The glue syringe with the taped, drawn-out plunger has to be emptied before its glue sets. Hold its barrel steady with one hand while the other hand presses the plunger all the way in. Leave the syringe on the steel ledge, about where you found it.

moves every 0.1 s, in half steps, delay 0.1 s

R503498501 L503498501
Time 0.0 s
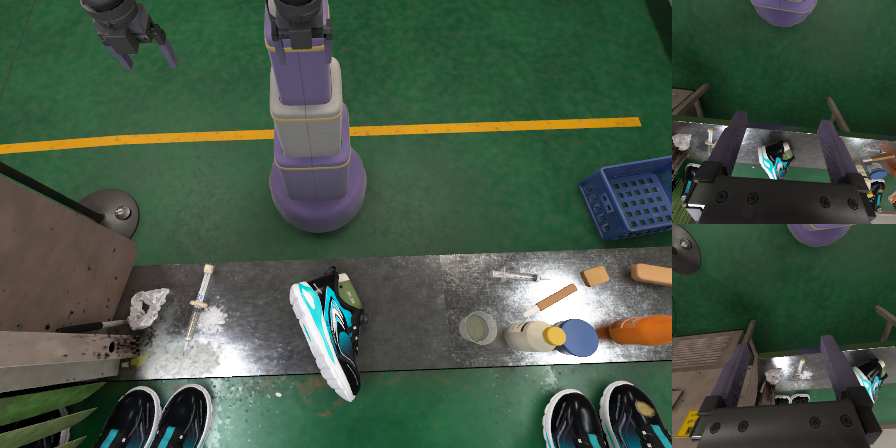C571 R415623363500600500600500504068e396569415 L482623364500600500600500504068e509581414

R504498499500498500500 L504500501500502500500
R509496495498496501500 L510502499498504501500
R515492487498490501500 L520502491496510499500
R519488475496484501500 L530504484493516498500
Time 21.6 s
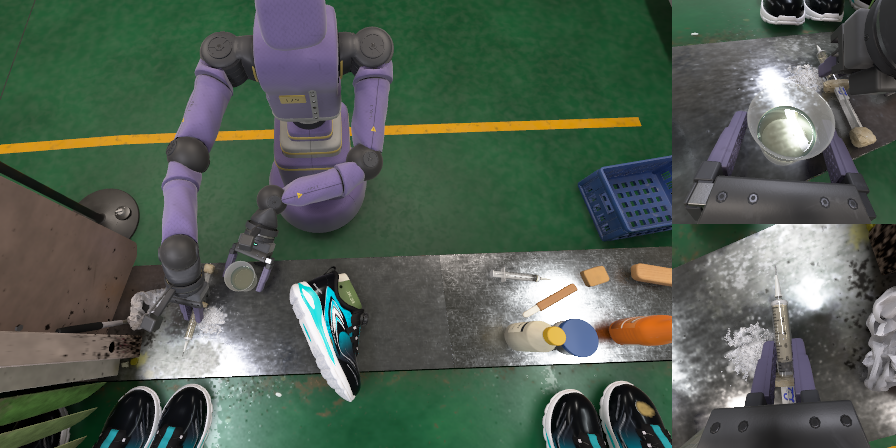C571 R420692260489583445402500520015e418662342 L445687278465536414407500538068e511676345

R503494508 L506496511
R503490508 L509496520
R504478511499502498500 L515492533
R509470514500504494500 L519486544
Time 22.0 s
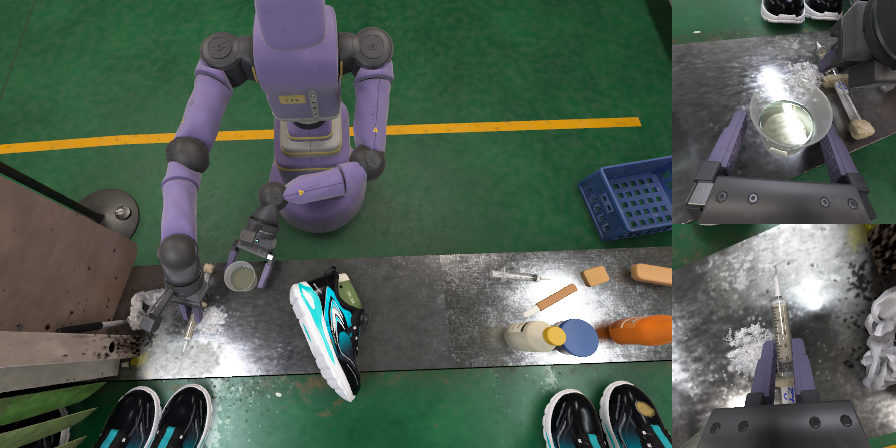C571 R420691260489583445402501520015e418662342 L446687280465536414407500538068e513676345

R518462522501506483500 L523476558
R528456533501512472500 L528466565
R539450546506518460500 L526456565502502499500
R548450556509522451500 L525450563505502496500
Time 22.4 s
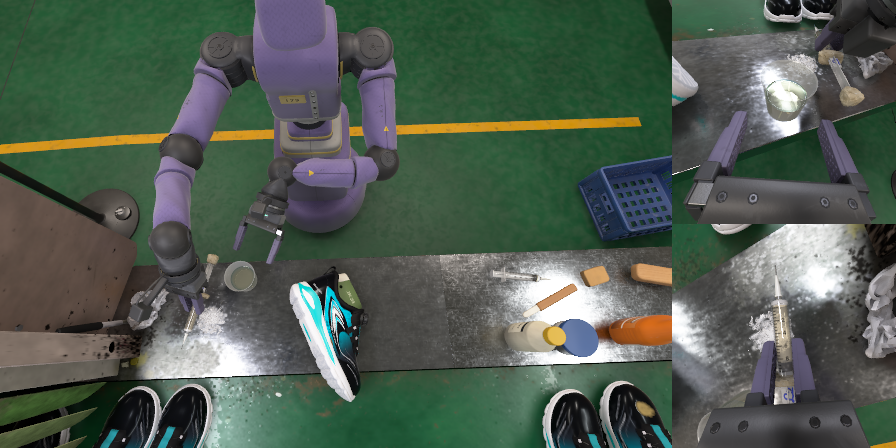C571 R426680266502585447407520529015e414661343 L452679295464536414408500538068e522676346

R556452559513526445500 L523444556508504493500
R559454565517526444500 L520438548510506492488e508468493
R560456566522526446500 L521432544510506492500
R561458568525524448500 L521430544512506492465
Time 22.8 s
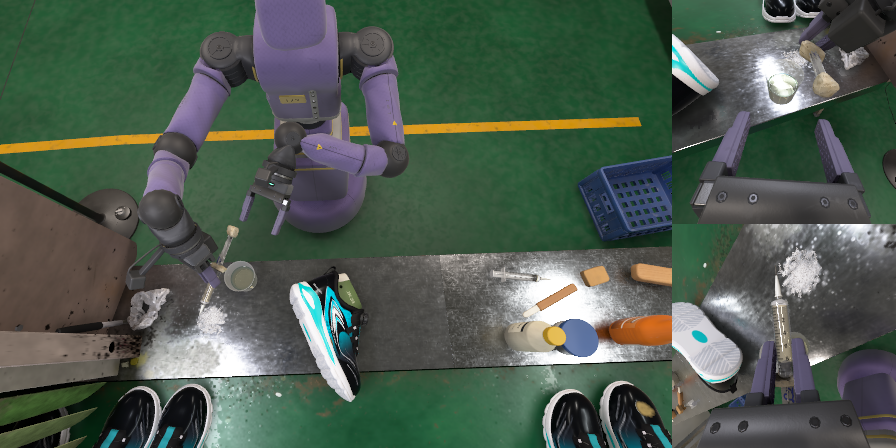C571 R438670279527585454429549551015e411663344 L457666306463544418409502542056e525668344

R563462568525524449500e499510503 L521424544516508491500
R559468565527522453500e489502506 L521418544516510491464
R549478553527518460500e487500506 L522418541515510489500
R539492540522512470500e491504505 L520426535517510488486e507428502
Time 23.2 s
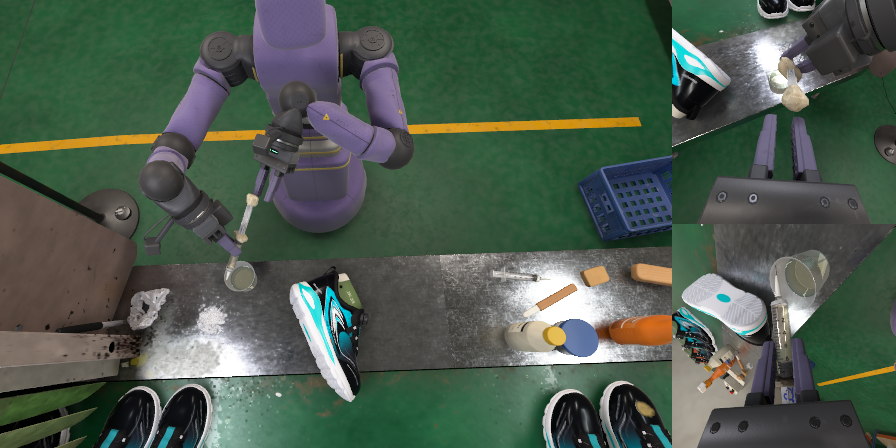C571 R450663292548580463459558571015e408664346 L461649315462556426412504548002e524654343

R525506523513506483500e495510504 L514446523516510491500e511438509
R511512509506502492500 L509466509513508494500e509460508
R505510503 L504488499e506484504
L497504492e506500500
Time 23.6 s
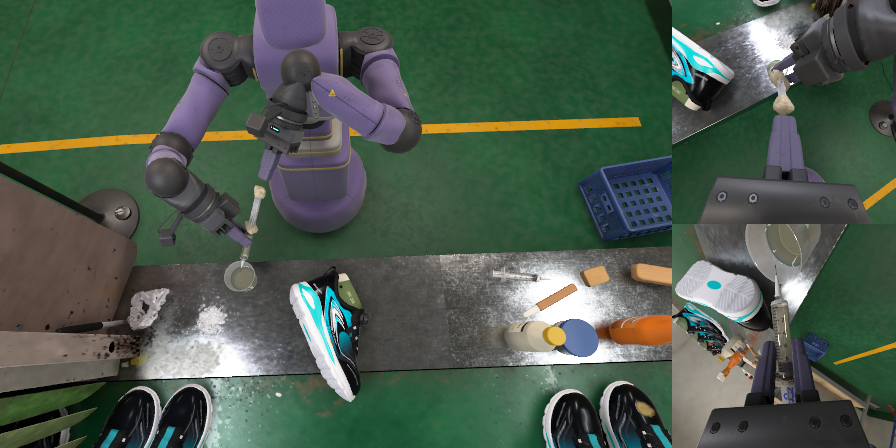C571 R453665295554577467465556575015e407666346 L463642317461564434415504553000e526645345

hold
hold
hold
hold
hold
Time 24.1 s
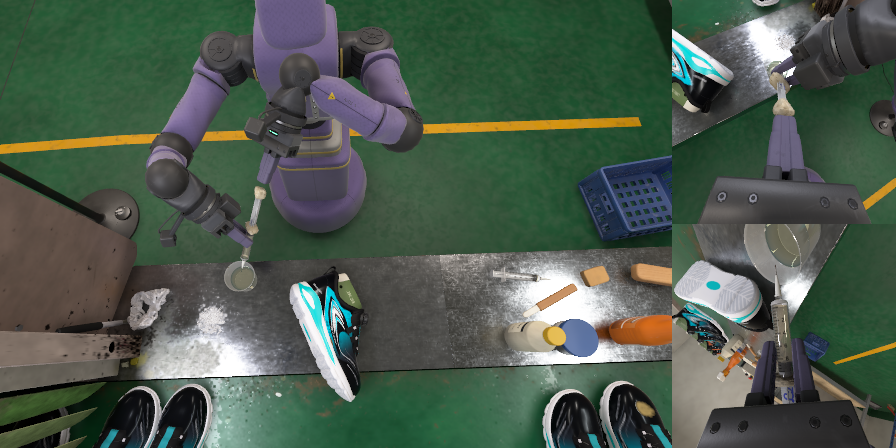C571 R453665295554577467465556575015e407666347 L463643316461564434415504553000e526644345

R503498501
hold
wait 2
L501504496
L499510490
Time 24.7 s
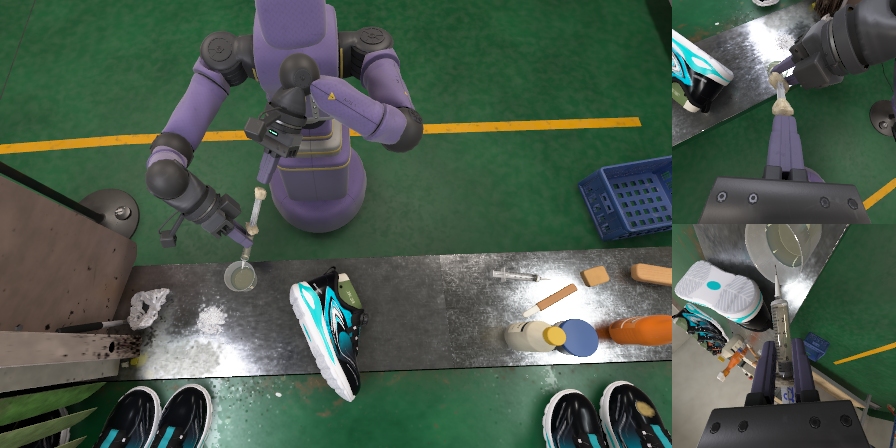C571 R453665295554577467465556575015e407666346 L463643316461564434415504553000e526644345

L497510491
L497508492
L498508494
L497510492
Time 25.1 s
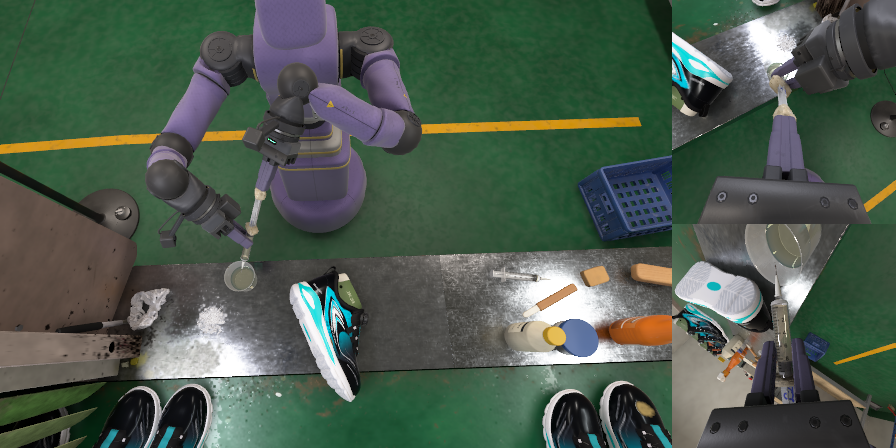C571 R453665294554578467466556575015e407666346 L462645313461564434415504553000e526646345

L497512491
R504494505 L497512491
L494514489
L494514489
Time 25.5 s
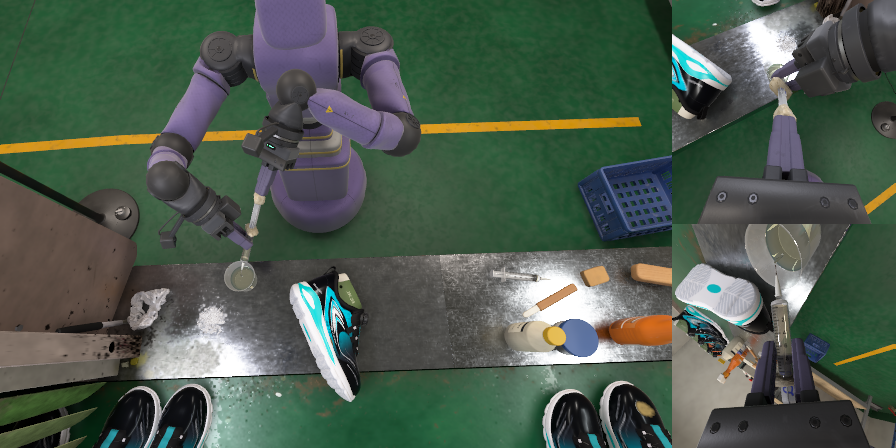C571 R453666294553578466466556575015e407666346 L461647312461564434415504553000e526647345

L496516489
L496516487
L496516487
L494516487
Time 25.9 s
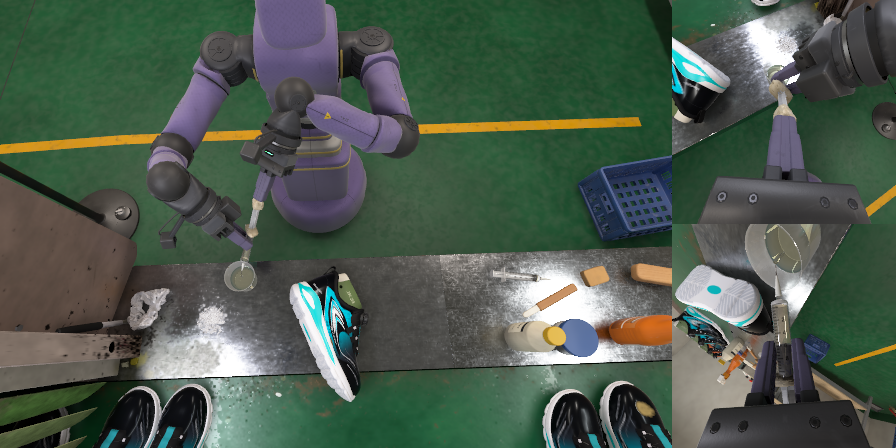C571 R452666294553578466466556576015e407666346 L460649310461564434416504553000e525648344

L494518487
L496518487
L496518487
L496516487
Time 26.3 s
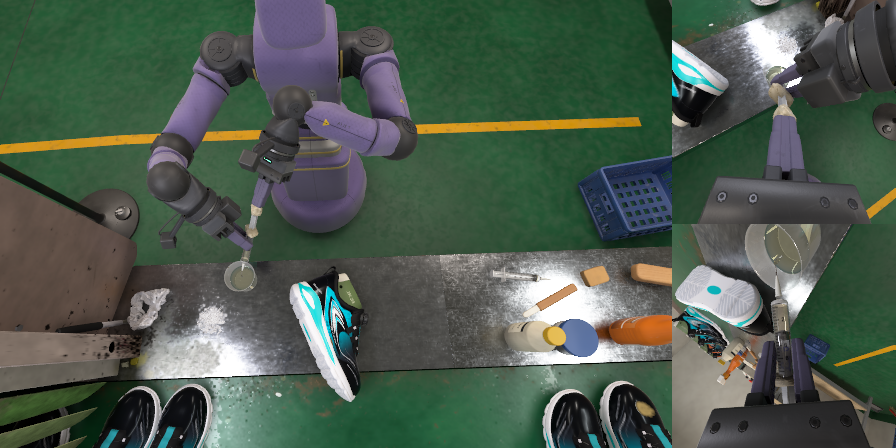C571 R452666294553578466466556576015e407666346 L459651308461564434416504553000e525649344

L494518487
L494518487
L495518485
L496516487
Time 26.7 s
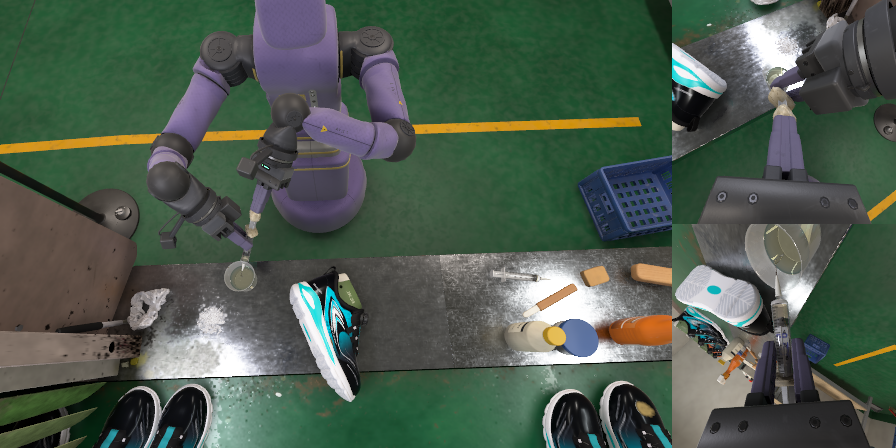C571 R452666294553578466466556576015e407666346 L458653305461564434416504554000e524651344

L497514491
hold
hold
hold
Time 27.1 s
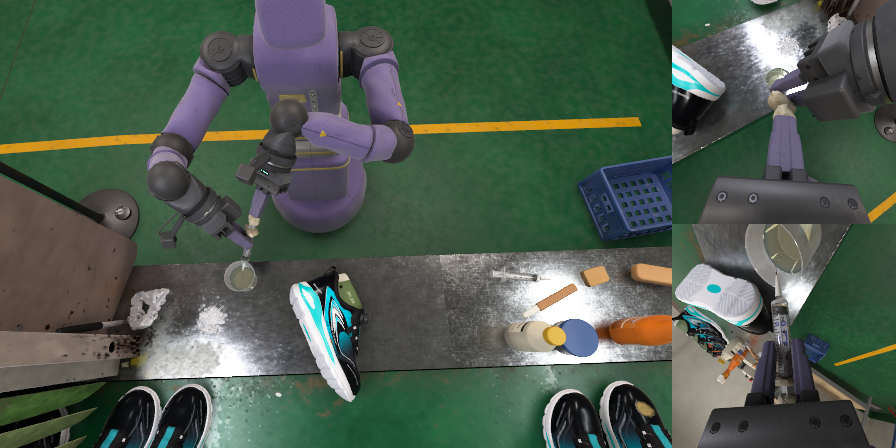C571 R453666294553578466466556575015e407666346 L457654304461564434416504553000e524652344

L504498505
R504490507 L509490514
R503488508 L514476529
R499488503499498503500 L517466539498498501521
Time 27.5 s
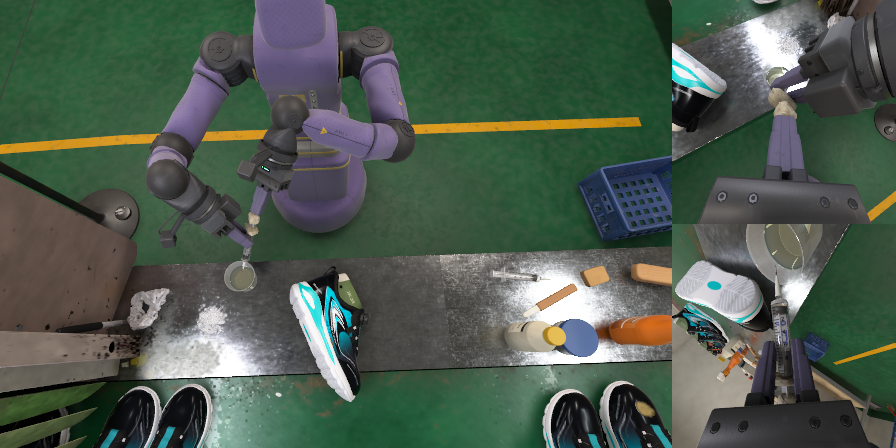C571 R453665295554577467465556575015e407666346 L459652307461564434415504553000e525650344

R479494482489492518500 L509488527491494505500
R459502459477486533500 L496518506484490509540
R448518444472480543500 L487538487485490511540
R441532437470476550500 L485544480487490511540
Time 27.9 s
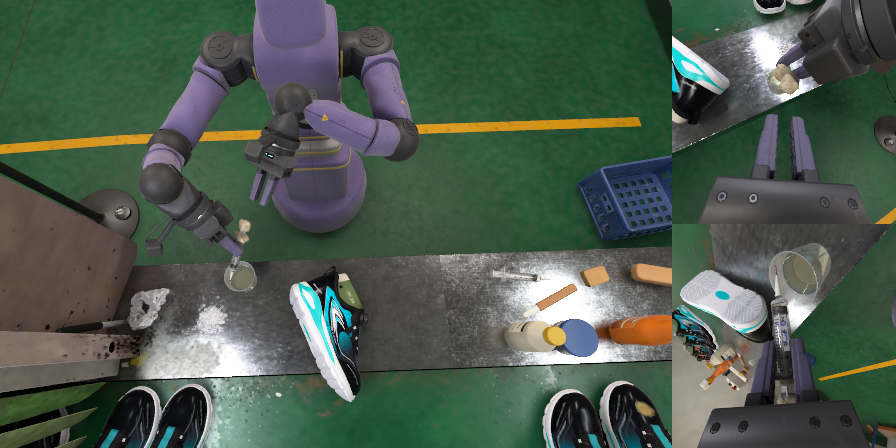C571 R445666286541583461446556563015e408661345 L458654309462555426412503548027e526653344

R439538438473476553500 L486544477486492509538
R440538440476476554500 L488542477486492509527
R443542443478474556500 L489540474488494508500
R446544444482474554500 L489540472488494508500
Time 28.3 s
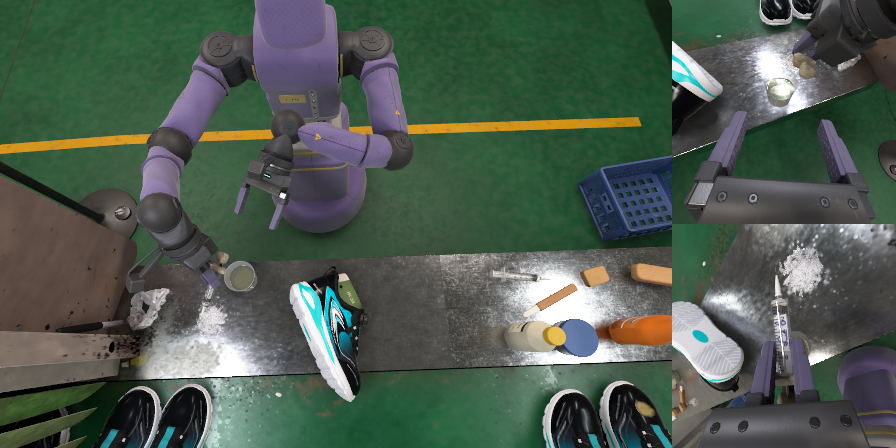C571 R432675272516586452416537540015e411658344 L455664302463545419409502542068e525661344

R449546447486476553500 L488540470490494508500
R456546456489478550500 L486536471491496505500
R465546472493482542500 L487530468493496504500
R476544485496488531500 L490524470495498504500
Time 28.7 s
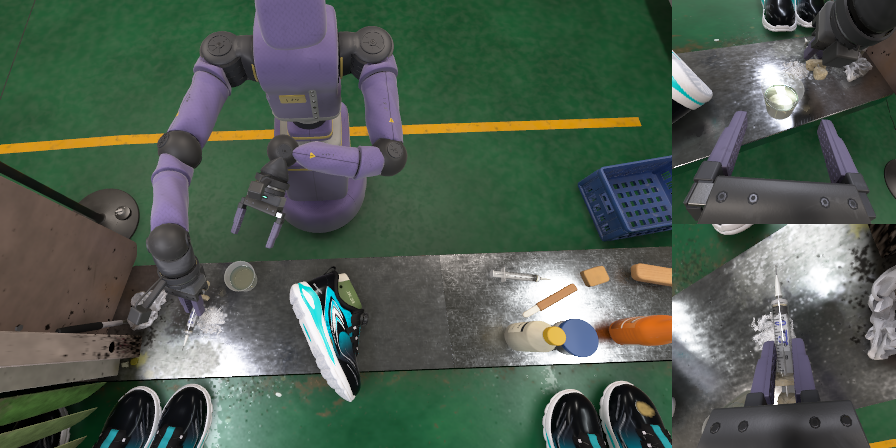C571 R423684262496584446403510524015e416658342 L452672296465538415408501539068e523667344

R487536494497494516500 L492518477
R498524501499498504523 L495510485
R502512506
hold
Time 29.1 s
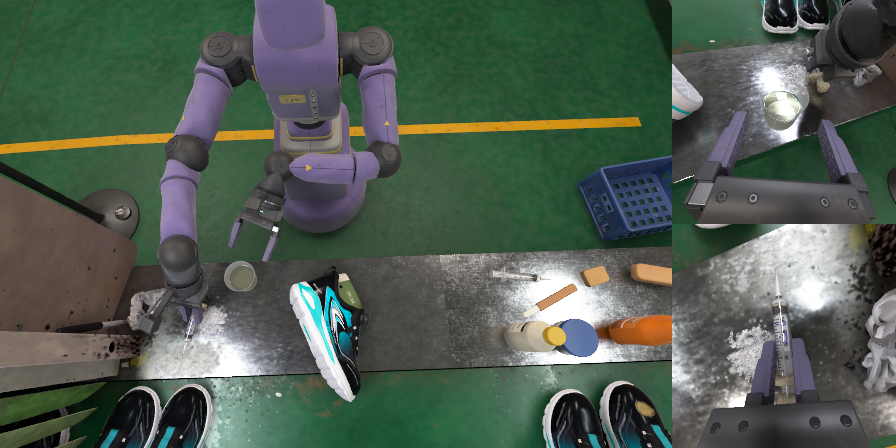C571 R420691259489583445402501520029e419660341 L450676291465537414408500538068e520669344

L503498501
hold
hold
L501498504
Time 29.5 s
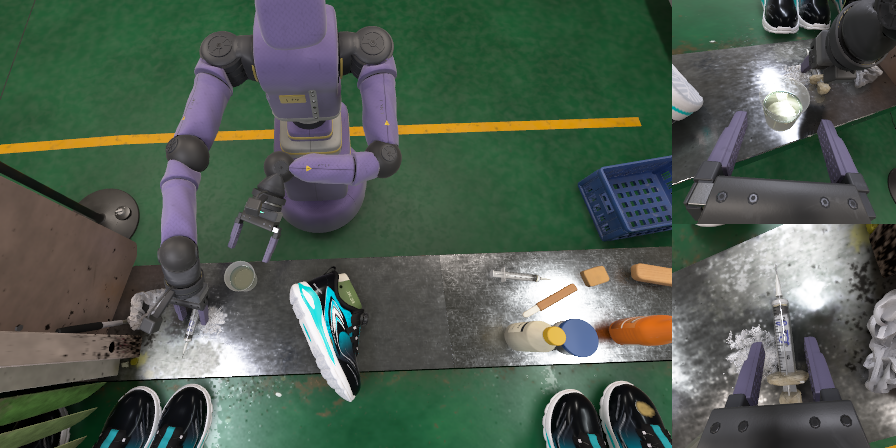C571 R420692259489583445402501520038e419660341 L450676291465537414408500538068e520669344

hold
hold
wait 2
R502498512
R503498514
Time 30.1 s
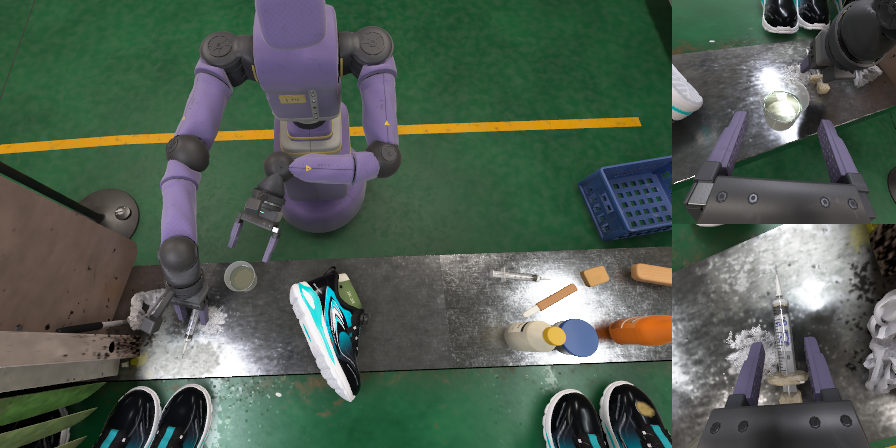C571 R420691259489583445402501520038e419660341 L450676291465537414408500538068e520669344

hold
hold
hold
hold
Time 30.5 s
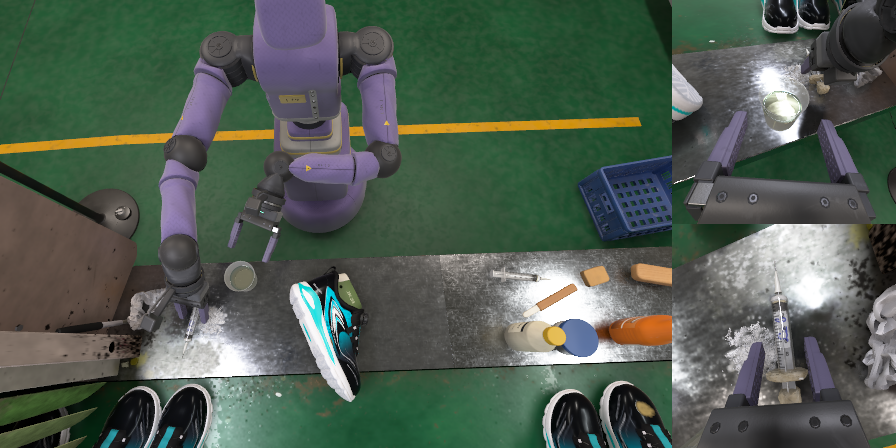C571 R420692260489583445402501520038e417661342 L450676291465537414408500538068e520669344

hold
hold
R503492508 L501504502
R503482508 L500512500
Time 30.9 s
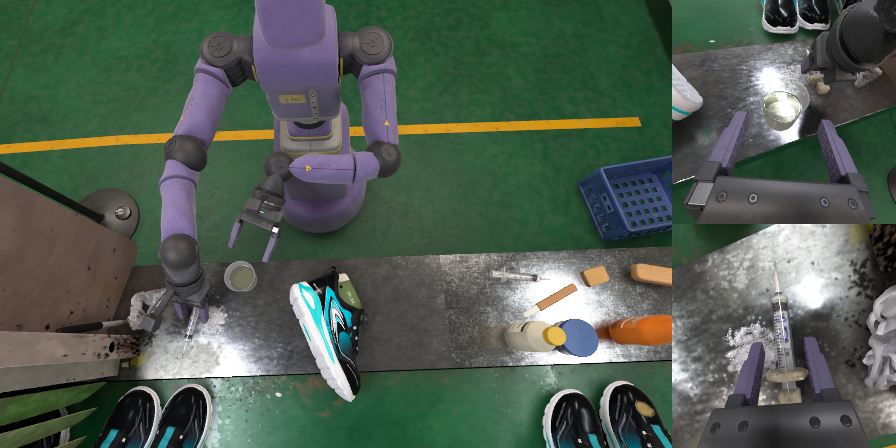C571 R420691260489583445402501520038e417661342 L450676291465537414408500538068e520669344

R501468510 L499524496498498501500
R503458516498500501517 L496532489
R506448523 L492534477
R508442529500500500529 L487532468
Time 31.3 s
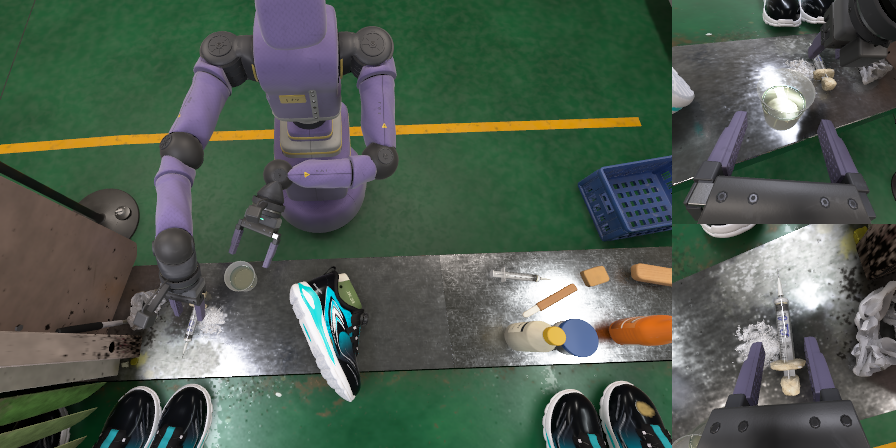C571 R421684261489582444402501520038e416659342 L449682288465536413407501537068e519672345

R507450534 L486524465
R507460534500500500513 L489514466
R507474527 L492504475
R506486519 L496500487
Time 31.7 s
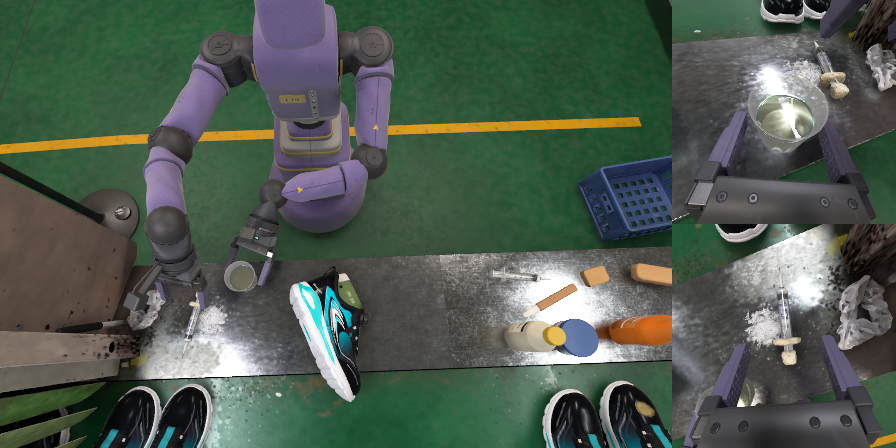C571 R422674268489582444402501520068e411656344 L445687279465536413407501537068e513673345

R504494511 L500498494501500502500
hold
hold
L501498504500500500484
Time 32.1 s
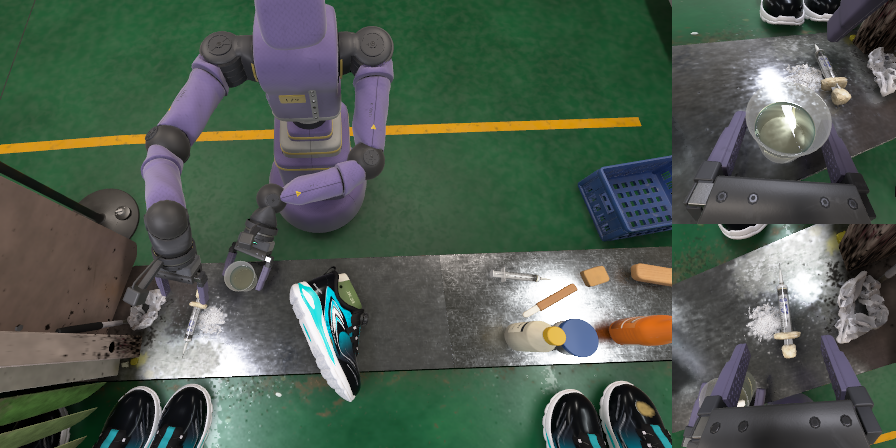C571 R422673269489583445402501520068e410656344 L445687278465536414407500537068e512673345

hold
hold
L503498503
L503498503500500500492
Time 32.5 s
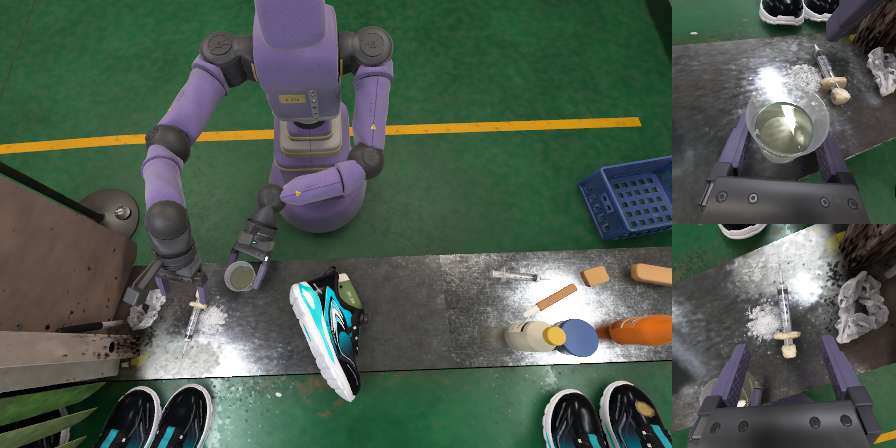C571 R422673269489583445402501520068e410656344 L445687278465536414407500537056e512673345

hold
hold
L503498503500500500505
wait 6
R501498502
hold
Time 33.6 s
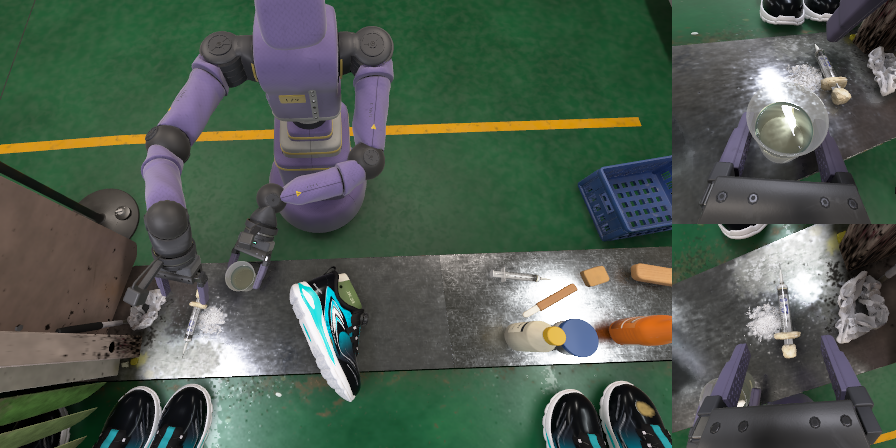C571 R422673269489583445402501520068e410656344 L445687278465536414407500537054e512673345

hold
hold
L501492504
L501484504
L504470507
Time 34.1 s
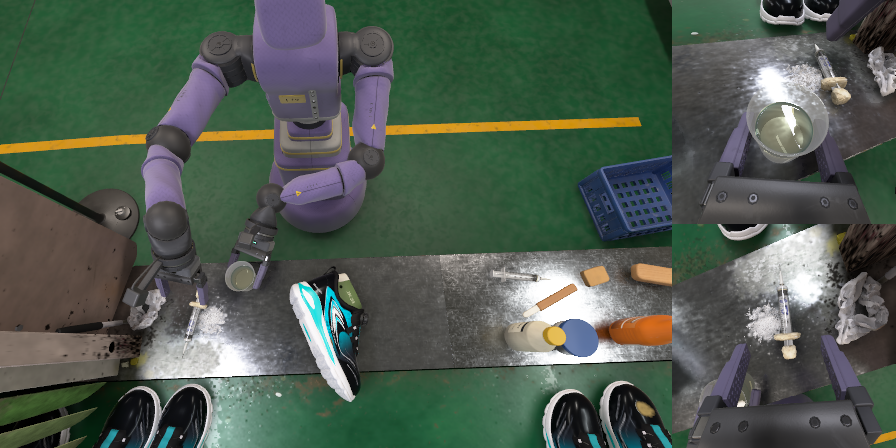C571 R422673268489583445402501520068e410656344 L445686278465537414407500537054e512672344

L508456510
L515446518
L523436526498498501500
L543432534500494500500
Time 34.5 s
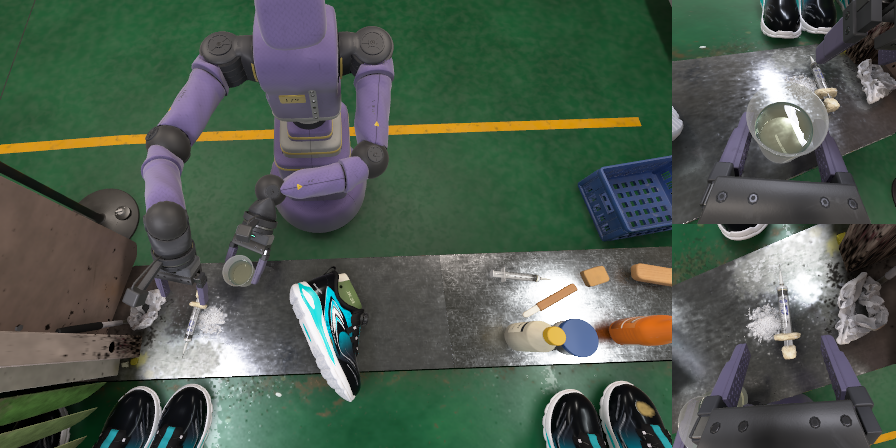C571 R422673268489583445402501520068e410656344 L447676281465536414407500537054e516667343

L560434541502490499500
L578440544502486499500
L592450541502482499500
L602460534502480499500
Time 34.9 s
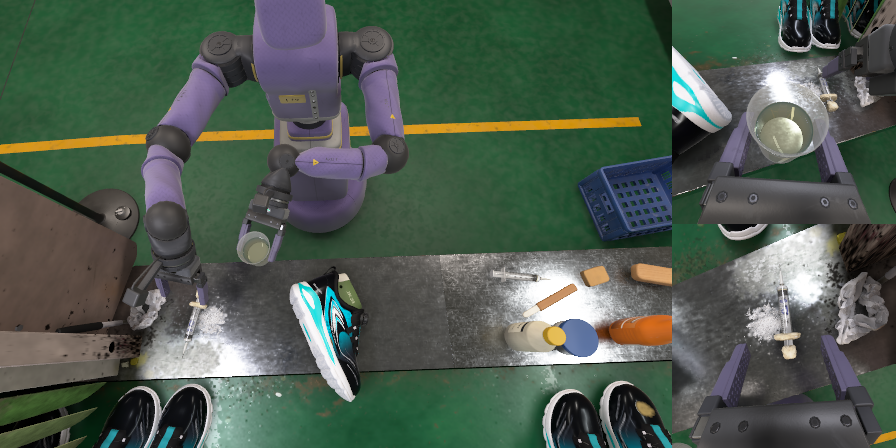C571 R422673268489583445402501520068e410656344 L459664289471537412405500531054e525662344

L608468525502480499500
L611476516500480500500
L614482508500478500500
L614488502502478499500
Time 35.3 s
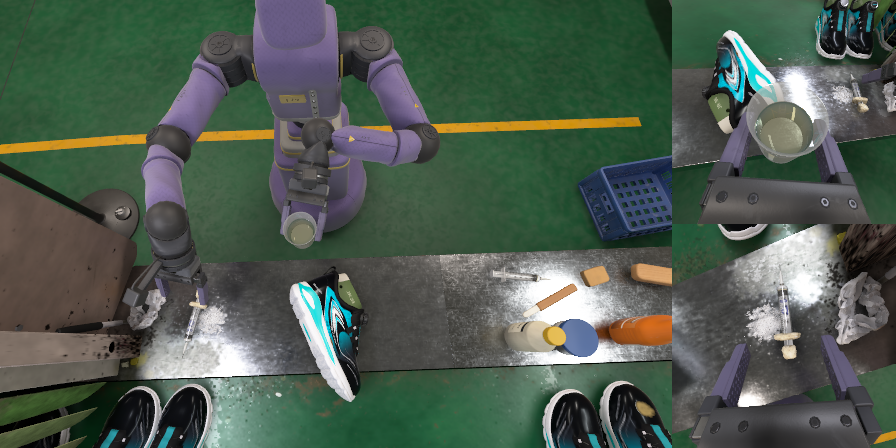C571 R422673268489583445402501520068e410656344 L485657295486537408401500515054e544659351

L616494493502478499500
L615498485500478500500
L615500479500478500500
L613506473499480498500
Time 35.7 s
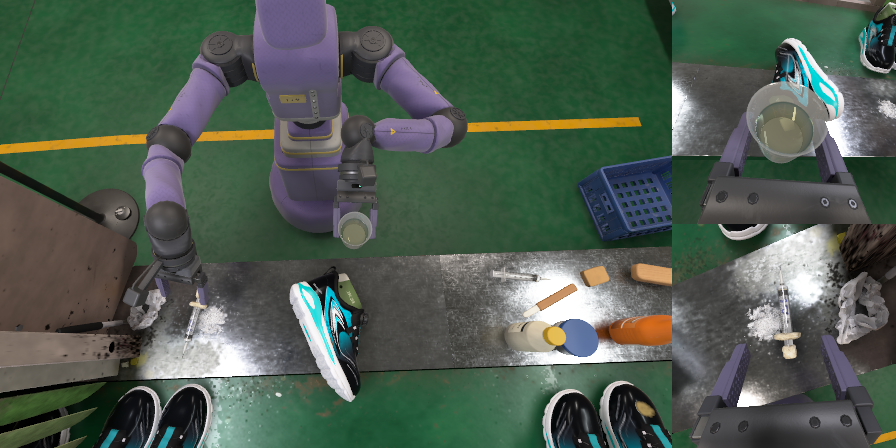C571 R422673268489583445402500520068e410656344 L507656293498538408400499502054e555659358

L609508468497480499500
L607514460498480501500
L602518453498480501500
L597524449497482499500
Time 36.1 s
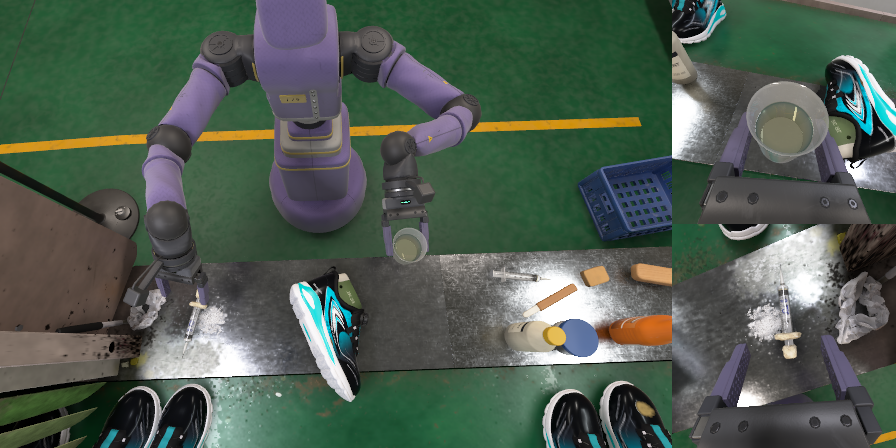C571 R422673268489583445402500520068e410656344 L534658284514538408401499485054e563661367

L593528444497482499500
L585536440497484499500
L577544439497486499500
L566552440497488499500
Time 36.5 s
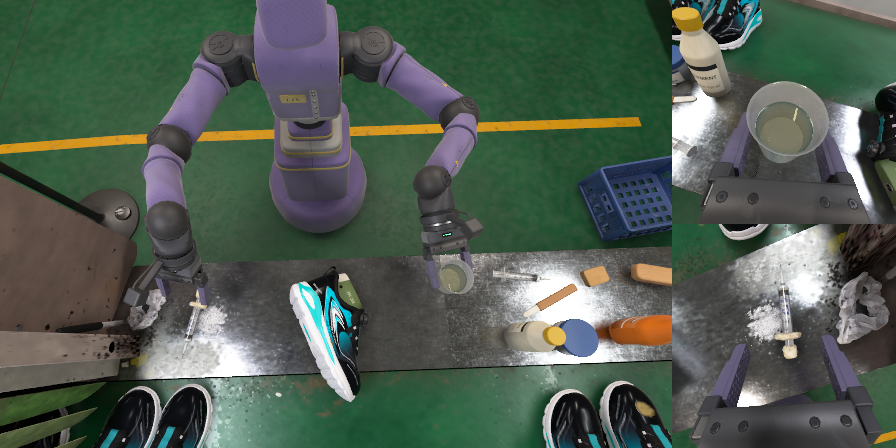C571 R422673268489582445402500520068e410656344 L554666270525537410404499473054e560664364

L554556442497490499500
L537558452
L523556463
L515548476
